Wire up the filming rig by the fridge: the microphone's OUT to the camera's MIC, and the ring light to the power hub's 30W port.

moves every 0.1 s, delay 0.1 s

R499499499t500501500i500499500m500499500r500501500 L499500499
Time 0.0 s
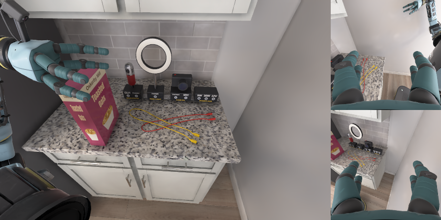C544 R625517271480544588596492526112t519434631i519566631m481566631r481434631e620555182 L462537316597525504505497400112t519566631i519434631m481434631r481566631e396592283

R499503500t500512500i500488500m500488500r500512500
R498508502501501500500
R495519505501503500500t500511500i500489500m500489500r500511500
R493530508502505500500t500510499i500490499m500490499r500510499
R491543513503507500500t500511500i500490500m500490500r500510500
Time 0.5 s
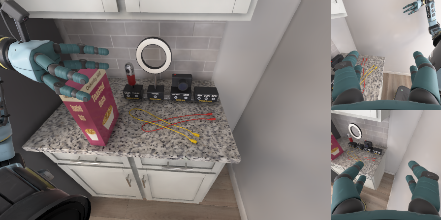C544 R624519272481544588597492525092t519446631i519555632m481555632r481445632e620558184 L462537316597525504505497400112t519566631i519434631m481434631r481566631e397592283

R489553517503508500500t500511500i500489500m500489500r500511500
R487559520504509501500t500512500i500489500m500489500r500511500
R486562521503509501500t500512500i500489500m500489500r500511500
R486563522503509501500t500512500i500489500m500489500r500511500
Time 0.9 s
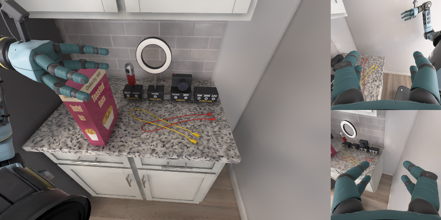C544 R621536278489540591598492516064t519461631i519541631m481541631r481459631e617582190 L462537316597525504505497400112t519566631i519434631m481434631r481566631e396592283

R486563522503509500500t500512500i500489500m500489500r500511500
R486564523503509500500t500512500i500488500m500488500r500512500
R486564524503509500500t500512500i500488500m500488500r500512500
R486564525503509501500t500506500i500487500m500487500r500513500
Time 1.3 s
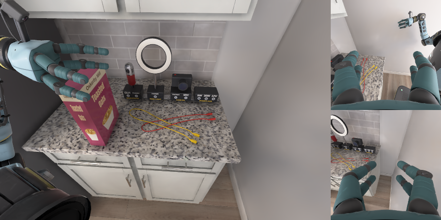C544 R618553284496538593599492507040t519474631i519530632m481530632r481470632e611594190 L462537316597525504505497400112t519566631i519434631m481434631r481566631e396592283

R486563526503508501500t500505500i500494500m500494500r500506500
R487560524503508500500i500494500m500494500r500506500
R488554522503507500500t500506499i500493498m500493498r500507498
R490545518502505500500t500511496i500484494m500484494r500516494
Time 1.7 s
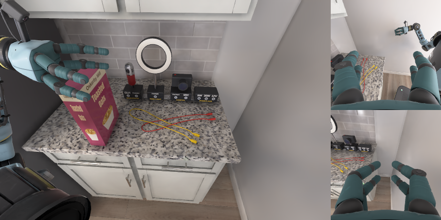C544 R614572292505535594600493498022t519482631i519520632m481520632r481480632e599606187 L462537316597525504505497400112t519566631i519434631m481434631r481566631e397592283

R492534513502504500500t500499500i500499500m500499500r500501500 L500499498
R494522508t500496501
hold
hold
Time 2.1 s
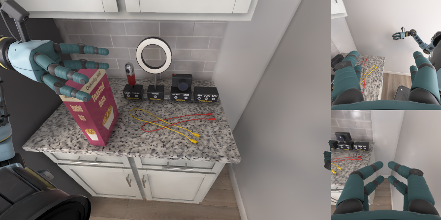C544 R612585298510532594599493492014t519484631i519515631m481515631r481485631e591611185 L462537316597525504505497400112t519566631i519434631m481434631r481566631e397592283

hold
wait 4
R501499498
hold
hold
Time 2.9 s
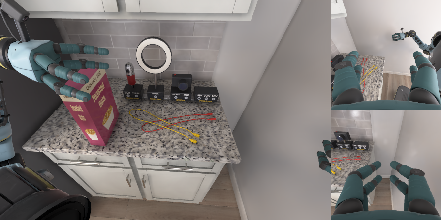C544 R612585298510532594599493492018t519483631i519517631m481517631r481483631e591611185 L462537316597525504505497400112t519566631i519434631m481434631r481566631e397592283

hold
hold
B503496503
B510487510
B520475521
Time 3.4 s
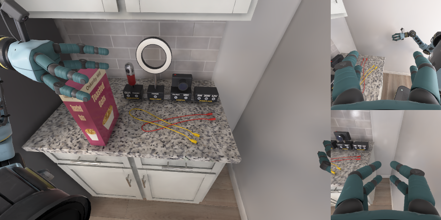C544 R612585298510532594599492492018t519483631i519517631m481517631r481483631e594611186 L463537316597525504505497400112t519566631i519434631m481434631r481566631e399592283

B529464530
B535457535
B537454537
B535457535
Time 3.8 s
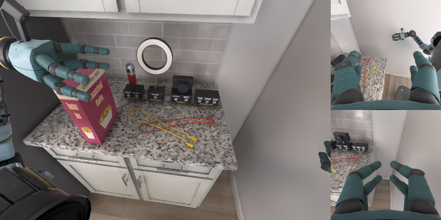C544 R613585298510532594599493492018t519483631i519517631m481517631r481483631e592611185 L463537316597525504505497400112t519566631i519434631m481434631r481566631e397592284

B530464530
B521474522
B511486512
hold
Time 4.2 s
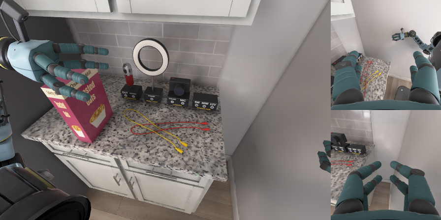C544 R611586298510532594599493492018t519483631i519517631m481517631r481483631e590611185 L462537315597526504505497400112t519566631i519434631m481434631r481566631e395592282

hold
hold
hold
hold
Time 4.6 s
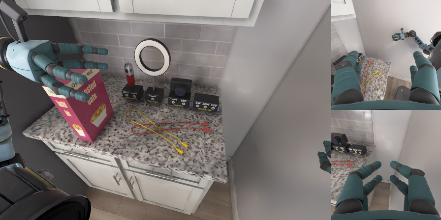C544 R612585298510532594599492492018t519483631i519517631m481517631r481483631e592611185 L463537316597525504505497400112t519566631i519434631m481434631r481566631e398592284

hold
hold
hold
hold
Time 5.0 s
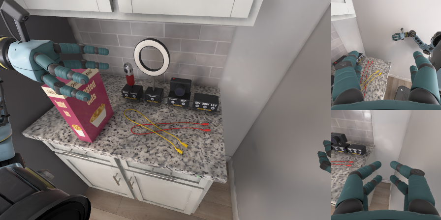C544 R612585298510532594599493492018t519483631i519517631m481517631r481483631e591611185 L462537316597525504505497400112t519566631i519434631m481434631r481566631e396592283

hold
hold
hold
hold
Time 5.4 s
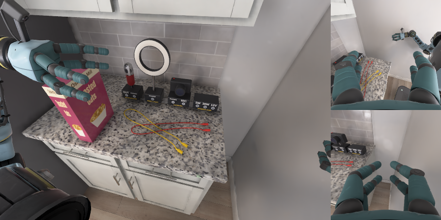C544 R612585298510532594599493492018t519483631i519517631m481517631r481483631e591611185 L462537316597525504505497400112t519566631i519434631m481434631r481566631e397592283

L496501499500498500500t500498500i500503500m500503500r500497500
L492502500499496501500t500495500i500505500m500505500r500495500
L486505501499491502500t500495500i500505500m500505500r500495500
L480507502498487503500t500496501i500506502m500506502r500494502
L473509504497482504500t500483503i500526504m500526504r500474504
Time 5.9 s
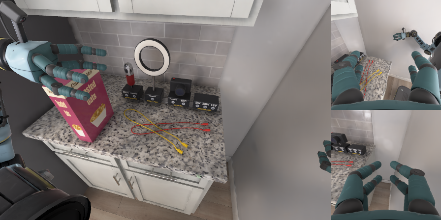C544 R612585298510532594599493492018t519483631i519517631m481517631r481483631e591611185 L461538316596526507508497400107t519562631i519438631m481438631r481562631e397593283

L467511505496479505500t500493501i500510502m500510502r500490502
L464512506496477506500t500486502i500522502m500522502r500477502
L463513506496476506500t500509498i500487497m500487497r500513497
L463513506496476507500
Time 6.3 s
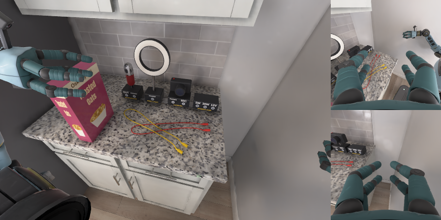C544 R612585298510532594599493492018t519483631i519517631m481517631r481483631e591611185 L452541318592530525528494404080t519550633i519454634m481454634r481546634e398596279

L463513506496476506500r500517496e497504484
L463514506495476506500e493501477
L463514506495476506500e490499468
L463513506496476506500i500499499m500499499e489497465
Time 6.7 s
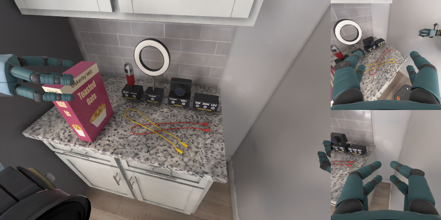C544 R612585298510532594599493492018t519483631i519517631m481517631r481483631e591611185 L439546322579538547554492416102t519560632i519441632m481441632r481559631e396598272

L463513507496476507500e489495464
L463513507496476507500e491495465
L463513507496475507500e494496471
L463513507496475507500e497498477
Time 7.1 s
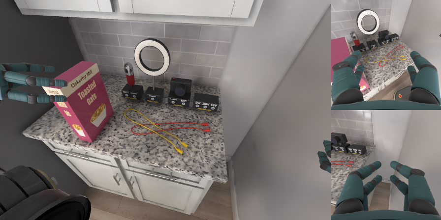C544 R612585298510532594599493492018t519483631i519517631m481517631r481483631e591611185 L427551324563545563574493433103t519560631i519440631m481440631r481560631e394597262

L463513507496475506500e498499480
L464514508496476506500e497496475
L464513508496476506500e496494473
L467513507496478506500
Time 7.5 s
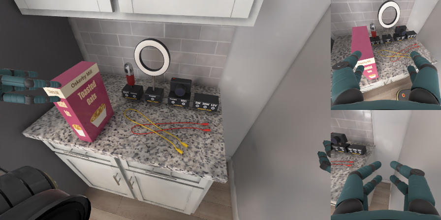C544 R612585298510532594599493492018t519483631i519517631m481517631r481483631e591611185 L417554327544551574587495451103t519560631i519440631m481440631r481560631e393596257

L470511506497480505500
L477508505497484504500
L483506503498488503500
hold
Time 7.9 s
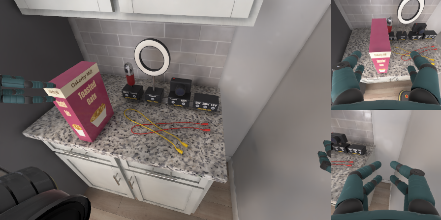C544 R612585298510532594599493492018t519483631i519517631m481517631r481483631e591611186 L407558329525556579596498471103t519560631i519440631m481440631r481560631e393595251

hold
L498500500
hold
hold
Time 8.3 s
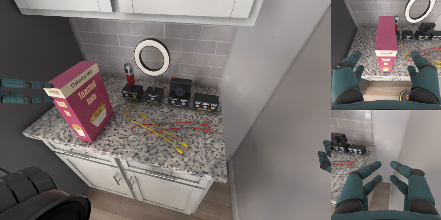C544 R612585298510532594599493492018t519483631i519517631m481517631r481483631e591611185 L404559330519557580597500477103t519560631i519440631m481440631r481560631e392595250

hold
L501502502
L502505506
L504509512
L506514519
L507518526
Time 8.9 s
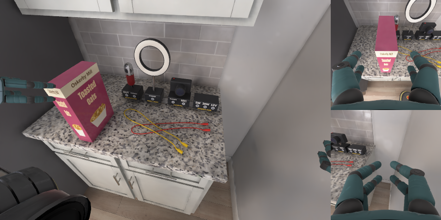C544 R612585298510532594599493492018t519483631i519517631m481517631r481483631e591611185 L405560332519557580597500477103t519560631i519440631m481440631r481560631e393595250

L509522531
L509524533
L509524533
L508523531
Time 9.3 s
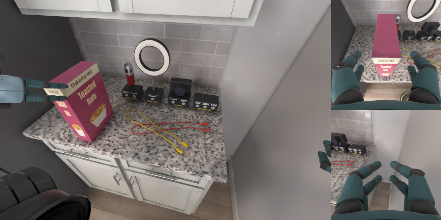C544 R612585298510532594599493492018t519483631i519517631m481517631r481483631e591611185 L407566340519557580597500477103t519560631i519440631m481440631r481560631e393595250

L508521528501499501500
L507518523
L506514519t500496499i500505500m500505500r500494500
L504510514500500500500
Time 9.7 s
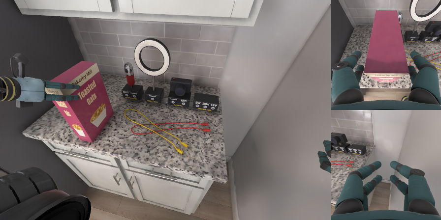C544 R612585298510532594599493492018t519483631i519517631m481517631r481483631e591611185 L409574350518557580597500477103t519560631i519440631m481440631r481560631e392595252

L502507509t500496500i500505500m500505500
L501504505t500499500i500501500m500501500r500499500
Lt500493501i500509501m500509501r500491501
Lt500497500i500503500m500503500r500498500
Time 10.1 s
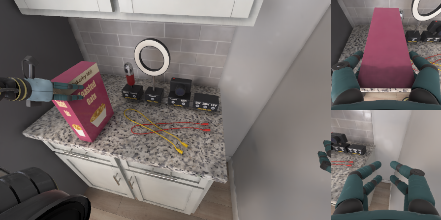C544 R612585298510532594599493492018t519483631i519517631m481517631r481483631e591611185 L410576353518557580597500477094t519555631i519445631m481445631r481554631e392595253

Lt500493501i500511501m500511501r500489501
Lt500497500i500502500m500502500r500497500
Lt500489500i500510500m500510500r500489500
Lt500490499i500509499m500509499r500490499
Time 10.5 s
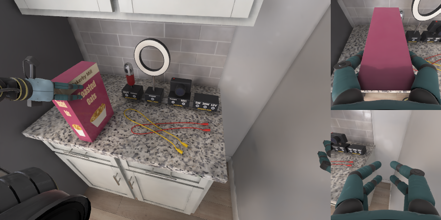C544 R612585298510532594599493492018t519483631i519517631m481517631r481483631e591611185 L410576354518557580597500477079t519549632i519453632m481453632r481546632e392595253

Lt500490499i500510499m500510499r500490499
Lt500499500i500502500m500502500r500497500
Lt500493500i500512499m500512499r500486499
Lt500486499i500523497m500523497r500476497
Lt500484498i500525496m500525496r500473495
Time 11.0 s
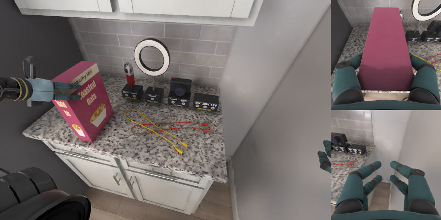C544 R612585298510532594599493492018t519483631i519517631m481517631r481483631e591611185 L410576354519557580597500477065t519541631i519460631m481460631r481541631e392595253

L500499499
hold
Lr500474496
L500497499501500500500
L500495499
L500490499502500500500
L499486499503500500500
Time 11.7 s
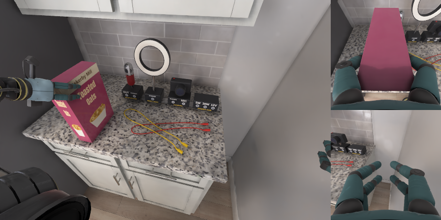C544 R612585298510532594599493492018t519483631i519517631m481517631r481483631e592611185 L410576354519557580597500477063t518540631i519460631m481460631r481540631e392594253

L496482499504500499500
L492480500504500499500
L484477501505500499500
L477478504505500499500
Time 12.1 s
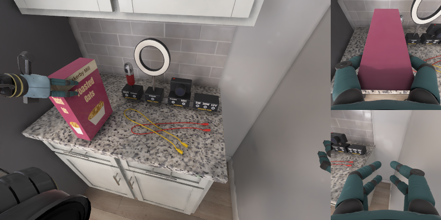C544 R612585298510532594599493492018t519483631i519517631m481517631r481483631e592611185 L409571354519555581597500477063t518540631i519460631m481460631r481540631e391593255

L468480506506500499500
L460483509
L453486510505499499500
L448488512505499499500
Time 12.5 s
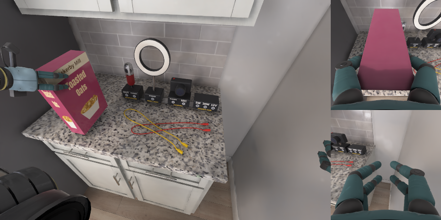C544 R612585298510532594599493492018t519483631i519517631m481517631r481483631e592611185 L401566356520552583597500477063t518540631i519460631m481460631r481540631e391592257

L448491512
L451491511504499500500
L458493509504499500500
L465494507
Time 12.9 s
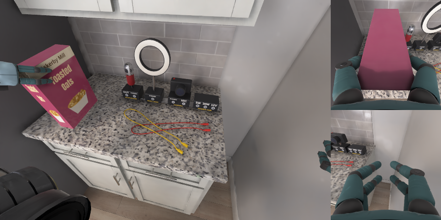C544 R612585298510532594599492492018t519483631i519517631m481517631r481483631e592611185 L384563361520549585597500477063t518540631i519460631m481460631r481540631e389589262

L474494504
L482495502
L489496500
L495497499
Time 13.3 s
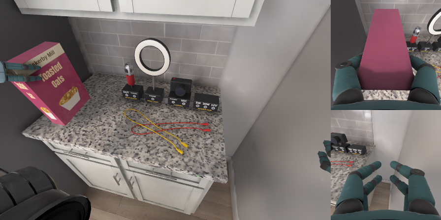C544 R612585298510532594599492492018t519483631i519517631m481517631r481483631e592611185 L376563363520548585597500477063t518540631i519460631m481460631r481540631e388587264

hold
L500497498502500500500
hold
hold
